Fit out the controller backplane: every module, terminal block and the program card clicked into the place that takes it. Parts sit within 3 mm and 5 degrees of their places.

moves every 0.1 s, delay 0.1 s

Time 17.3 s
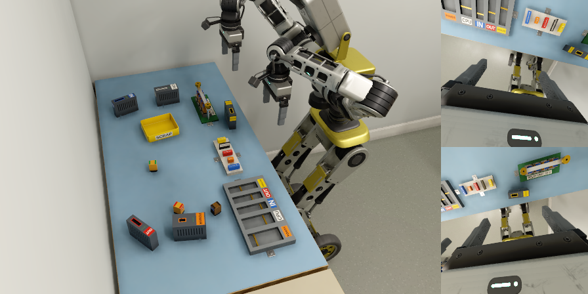C542 R506682565500600500471500596110e529640632 L540690500500600500471500596110e599649462

hold
R500501500
Re499497501 L500501500e500497499
Re498493502 Le500494497
Re497490503 Le500491496
Re496488503 Le499489496
Re496487503 Le499488496
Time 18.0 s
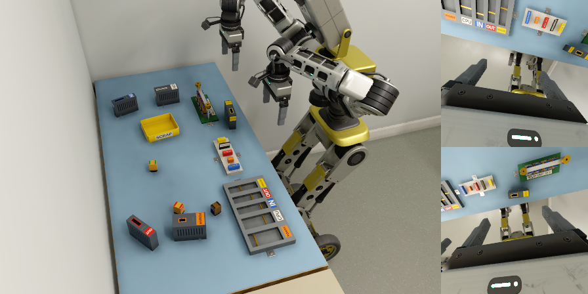C542 R506682565500600500471500596110e528637633 L540690500500600500471500596110e599646461

Re496486503 Le499487496
Re496486502 Le499487496
Re496487502 L500500500e499488496
R500500500e496489502 L500500500e499490497
Re497491501 Le499491497
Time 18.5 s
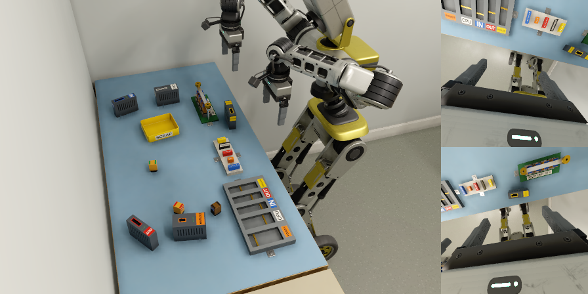C542 R506682565500600500471500596110e526630634 L540690500500600500471500596110e599639459

R500499500 L500499500
hold
hold
R500499500
hold
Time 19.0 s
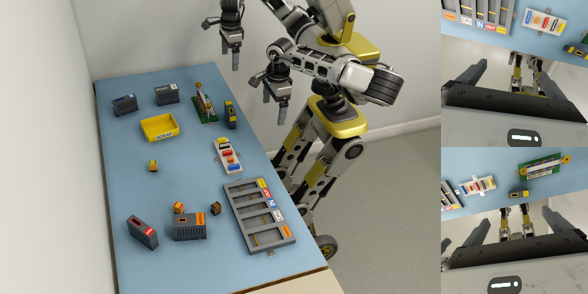C542 R506682565500600500471500596110e525627635 L540690500500600500471500596110e598637458

hold
R492500515500501500500 L493508515500510500460
R484500532500502500500e500504527 L486517530500521500460
R478500545500503500500e502506536 L480523542500528500460
R475500551500503500500e503510539 L478526547500531500475
R474500553500503500500e505514538 L477528548500533500500
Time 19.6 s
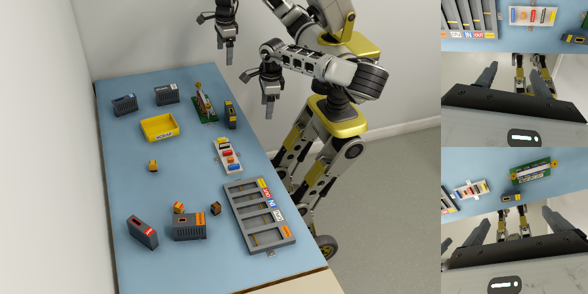C542 R499682580500600500474500597110e526631650 L533698514500600500503500600054e582634466

R474500553500504500500e506515535 L476528549500534500500
R474500553501504500500e507515531 L477528550501534501500
R474500552501503500500e507514527 L477528550501534501500
R478500544500503500500e506512521 L476528549500534500500
R482500535 L476528549500534500500
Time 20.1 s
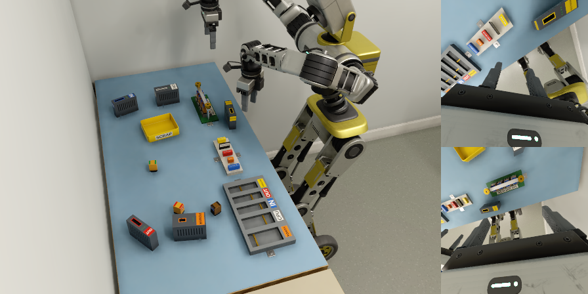C542 R486682607500600500480500598110e529637664 L522712539500600500558500581052e560638481

R490500519501501500500 L476528548501534501500
R497499505 L477527547501533501500e471525542
R500499499 L480524541500528501500e478522540
L484519532500522501500e485520532
L490514519500514501500e492514518
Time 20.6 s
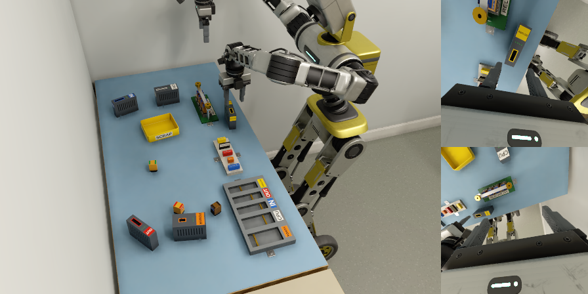C542 R481682616500600500482500598110e530640668 L509728567501600500596500529052e541654507

L495510507500506501500e496507508
L498506501
L499503500
hold
hold
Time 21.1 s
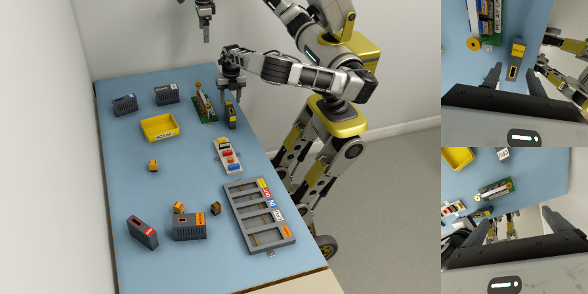C542 R481682616500600500482500598110e530640668 L507732570500600500598500520052e540656509

L500500499
hold
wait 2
L500513500
L501525499
L501527499
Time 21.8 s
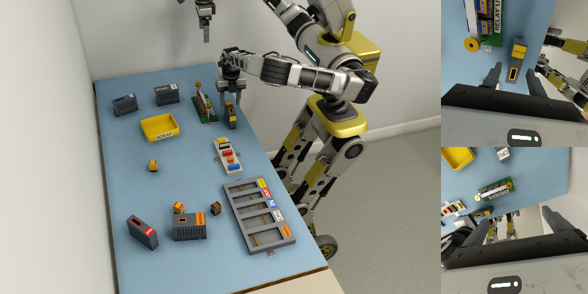C542 R481682616500600500482500598110e530640668 L507736570500600499598500520052e539657509

L500522500
L500512501
L500503500
hold
L500500500500500500460
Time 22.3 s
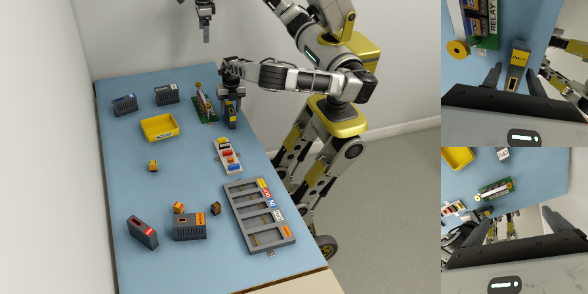C542 R481682616500600500482500598110e530640668 L508744570500600500598500520052e538663510

L500500500500501500460
L500500500500501500469
hold
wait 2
L500483500e503488499
L500465500500499500500e506479497
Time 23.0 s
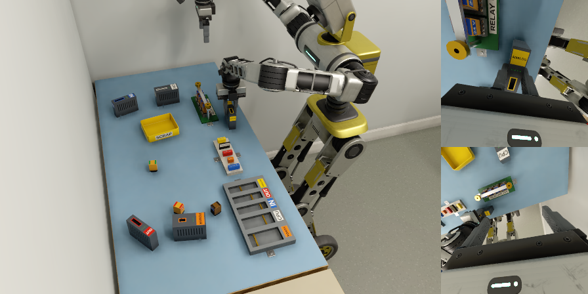C542 R481682616500600500482500598110e530640668 L507744570500600500598501519027e538663510

L500451497500498500500e509474493
L501446490500495499500e511472488
L503456472500486500500e515474474
L505473453500476500500e520479460
L506487442501471500500e523486454
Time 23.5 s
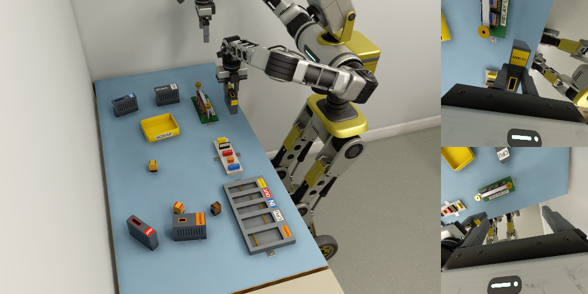C542 R481682616500600500482500598110e530640668 L508720564500600499595501530027e543649503

L507496439500470500500e526491454
L507500438500469499500e527494458
L507500439500469499500e529496460
L506500439500469500500e531498463
L506500438499469500500e532500467
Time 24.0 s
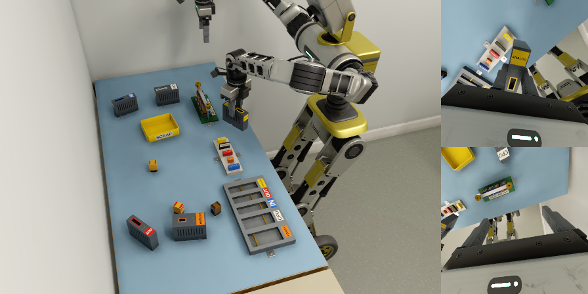C542 R481682616500600500482500598110e530640668 L511717531500600501563499578027e558644478

L507499439499469500500e532502470
L507499439500469500500e532504473
L507500439500469500500e531509474
L506503440499470500500e528517475
L506514443499472499500e522526477
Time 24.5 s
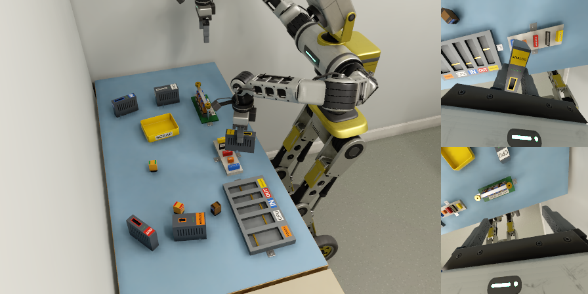C542 R481682616500600500482500598110e530640668 L515717496499600501508499600027e576646461

L505526450500475499500e518527481
L503534469500484500500
L502536487499493500500
L500527497e499516496
L500515500e499513497
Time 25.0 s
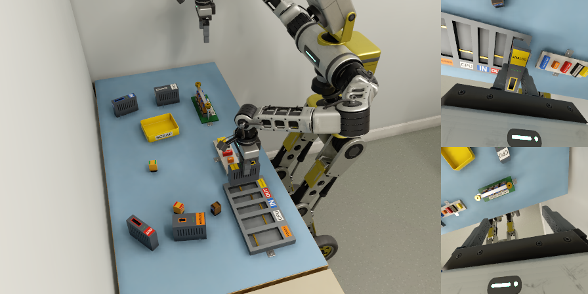C542 R481682616500600500482500598110e530640668 L517733475501600500470501595027e583661452

L500507501
L500503501
hold
hold
L500500500
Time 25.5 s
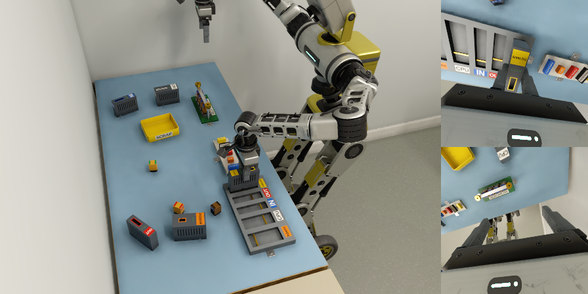C542 R481682616500600500482500598110e530640668 L517736475500600500470501596027e583662452

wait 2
L500501501
L500504501501500501500
L500505500
L500506500500500500500
L500510500
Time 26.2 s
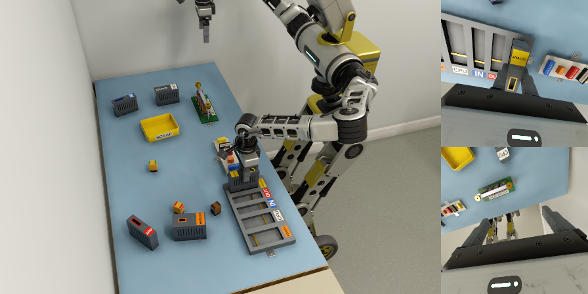C542 R481682616500600500482500598110e530640668 L517738475499600500471499596027e582663452

L500513500
L500516500
L500519500
L500519500
L500514500
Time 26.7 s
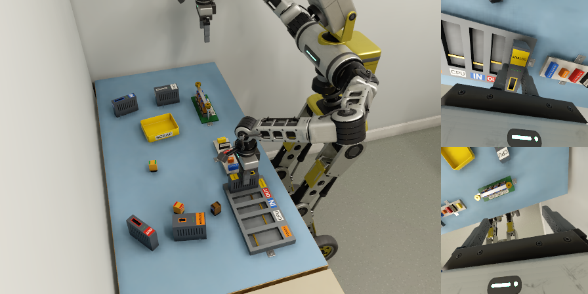C542 R482682617500600500482500598110e530640668 L517742475500600499470500596028e581665452

L500507500
L500500500
L500498500
hold
hold
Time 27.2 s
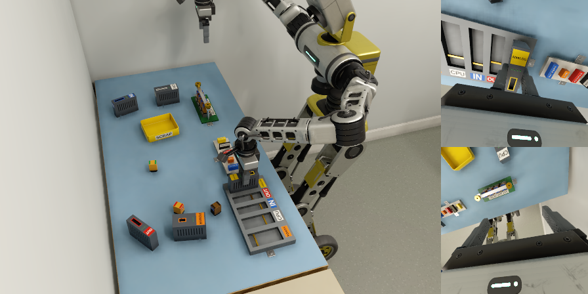C542 R481682616500600500482500598110e530640668 L517742475500600499470500596027e582665451

hold
L500499501501500500510
L500500501501500500506
L500500500
hold
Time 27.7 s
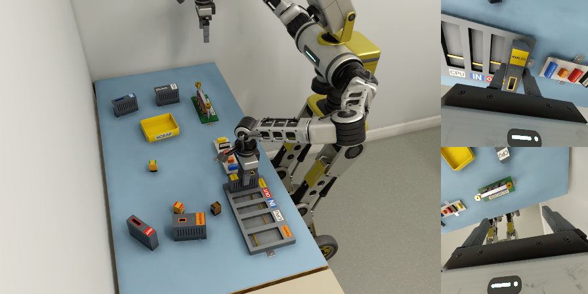C542 R481682616500600500482500598110e530640668 L517741475499600500471500596033e582665451

hold
hold
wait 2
L500482500
L499465503e504484502
L494463520
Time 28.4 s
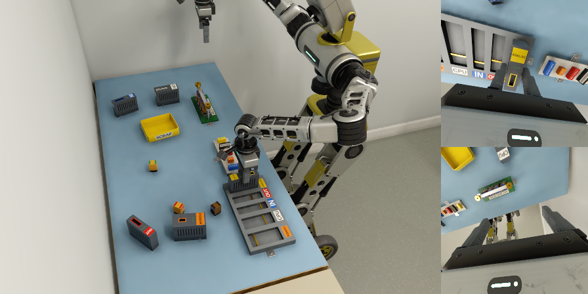C542 R481682616500600500482500598110e530640668 L517736475499600501470499596033e583664451

L489472538
L484485550
L482494556500500500495e463489525
L481499558e461491529
L481500558500501500500e462494532
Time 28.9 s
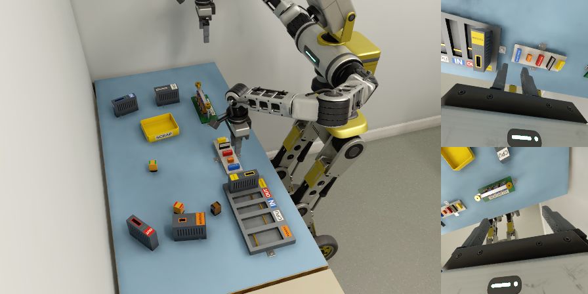C542 R481682616500600500482500598110e530640668 L508726502500600500470500596028e567655463

L482501558e463496535
L482502558e465500537
L483512554e468506537
L485525546e471514535
L491534527e481517522
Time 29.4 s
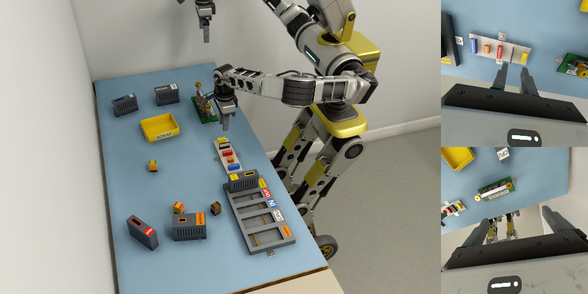C542 R481682616500600500482500598110e530640668 L500729530500600500471500596028e551655480

L496536510e490518509
L499527501e495514502
L500516499e498508500
L500508499
L500504500
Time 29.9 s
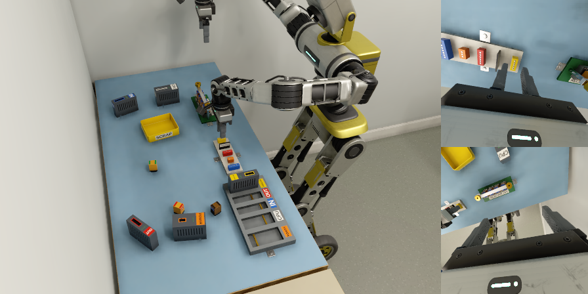C542 R481682616500600500482500598110e530640668 L498744535500600500471500596028e545663486

hold
hold
hold
L500514499
L501525499
L501520500
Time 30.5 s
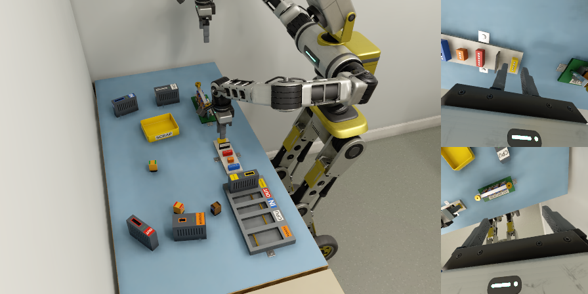C542 R481682616500600500482500598110e530640668 L498746535499600500471500596028e545665486

L500508500
L500502500
hold
L500500500500500500471
L500500500
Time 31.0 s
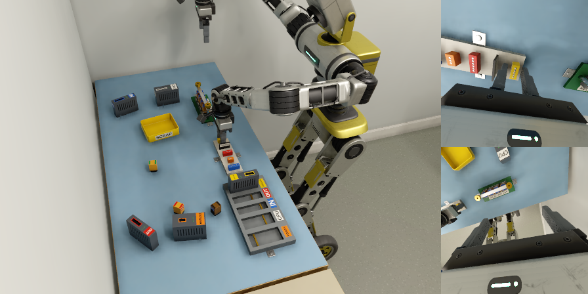C542 R481682616500600500482500598110e530640668 L499752535500600500471500596027e544668487

hold
hold
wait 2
L500483500
L500464499e506479496
L503451493e511471492
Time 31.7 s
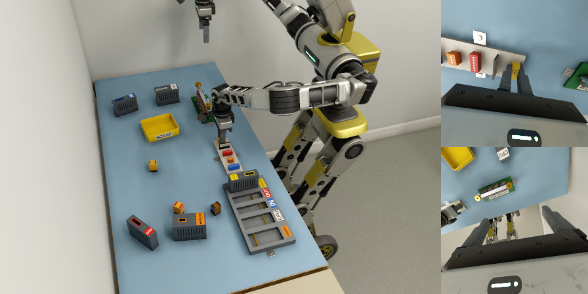C542 R481682616500600500482500598110e530640668 L499749535500600500471500596013e544667486

L507447484e517470485
L513459467
L519475452
L522489444
L523497442e538500463
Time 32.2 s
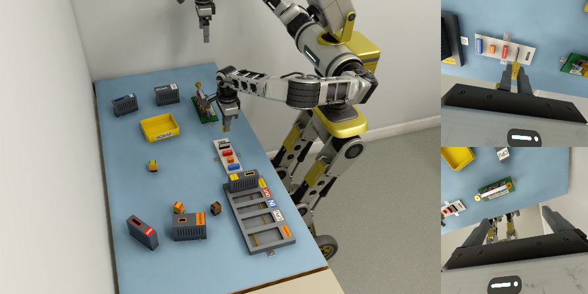C542 R481682616500600500482500598110e530640668 L504727521499600500471499596013e556654474

L524501442e541502466
L524501442e542504470
L523501444
L520501449500499499500
L516503461
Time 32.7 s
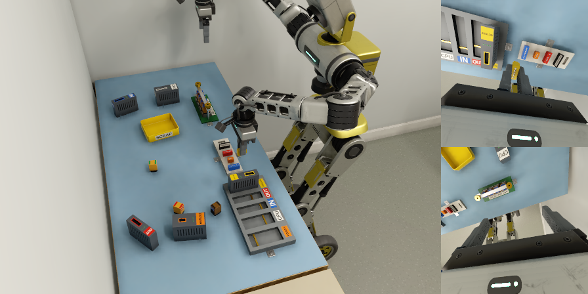C542 R481682616500600500482500598110e530640668 L518726486500600501471499596013e583658453

L510505474
L505507486499500500500
L502508495
L500506499
L500505500
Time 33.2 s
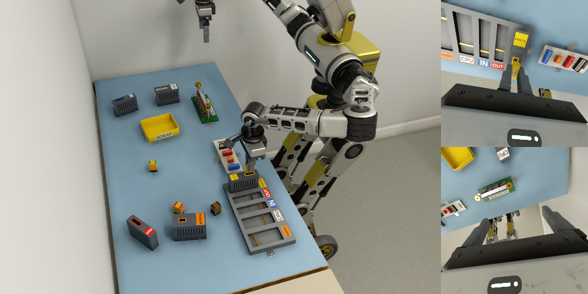C542 R481682616500600500482500598110e530640668 L522729476500600500471500596013e588661450

hold
L500502500
hold
hold
hold
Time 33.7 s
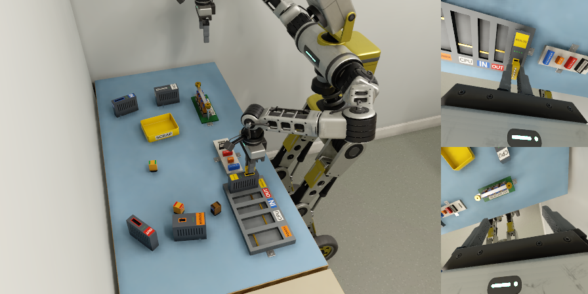C542 R481682616500600500482500598110e530640668 L522730476500600500471500596013e588661450

L500502501
L499504501
L499505500
L500506500
L501510500
L501514500
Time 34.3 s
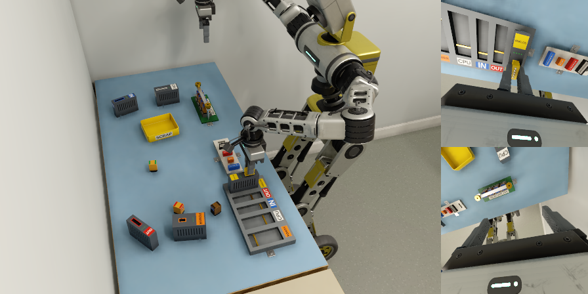C542 R481682616500600500482500598110e530640668 L521732476500600500471500596013e587662450

L501520500e495503501
L500522499
L500518500
L500516500
L500509500
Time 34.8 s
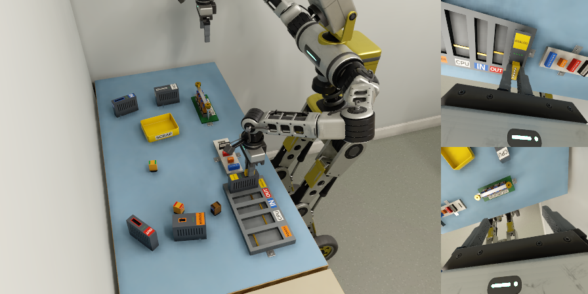C542 R482682617500600500482500598110e530640668 L522735476499600500471500596013e586662450

L500501500
L500499500
hold
hold
hold
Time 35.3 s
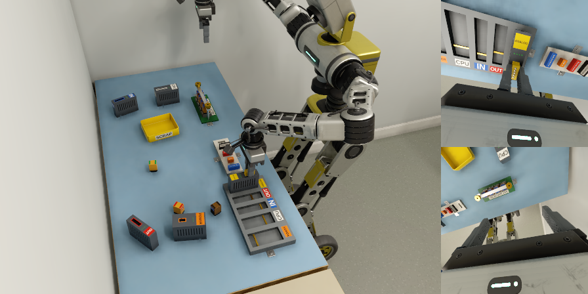C542 R481682616500600500482500598110e530640668 L522735476499600500471500596013e587662450

L500499500500501499516
hold
hold
hold
L500498500
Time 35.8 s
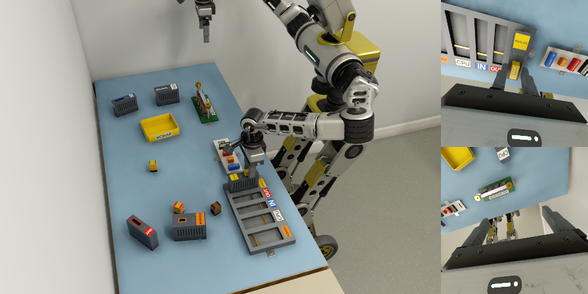C542 R481682616500600500482500598110e530640668 L522734476500600500471500596029e587662450

L500489500
L500479500
L500474500
L500476500
L500486500
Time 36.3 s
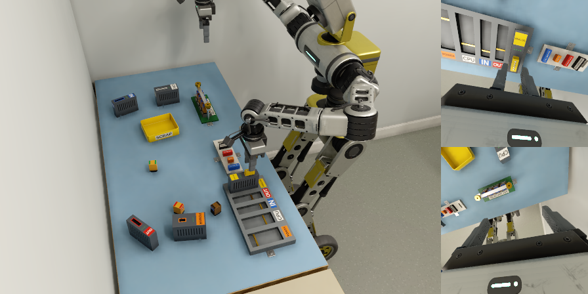C542 R481682616500600500482500598110e530640668 L522725476500600500472500596029e588660450

L500496500
hold
hold
B500500502
B502500508
B504500516
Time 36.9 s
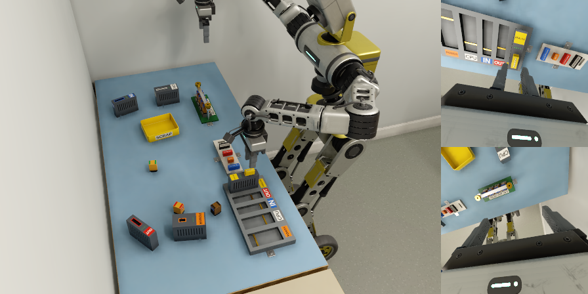C542 R481682616500600500482500598110e530640668 L522723476500600500471500596029e588659450

B506500524
B507500532
R500500499 L501500499 B509500540
L501500499500499500500 B511501547
B513501553
